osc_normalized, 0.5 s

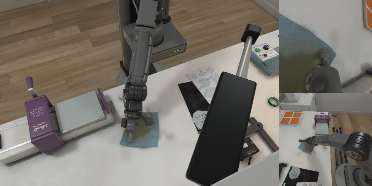R 618 -350 755, 65 -41 -64, 20 -72 67, 40. Base. Camera 908 -431 1535, -52 22 -83, 40 92 -1

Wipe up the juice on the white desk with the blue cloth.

[0.170, -0.031, 0.001, -0.013, -0.002, 0.028, -1.00, 0.000, 0.000, 0.000]
